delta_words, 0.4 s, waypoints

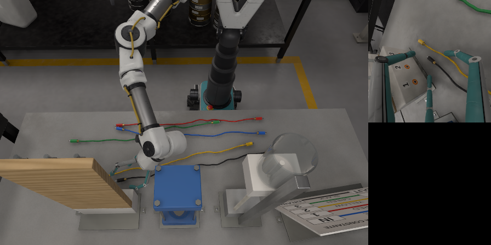R -228 910 287, -66 74 -12, 73 67 14, 89, tips 0 -51 200, 44 25 200, -45 26 200. Base. Camera 1738, 0 87 50, 100 0 0

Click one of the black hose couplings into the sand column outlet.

R down 6 near 4 tipaway 0 close 36t500520500i483490500m517490500 B500500500
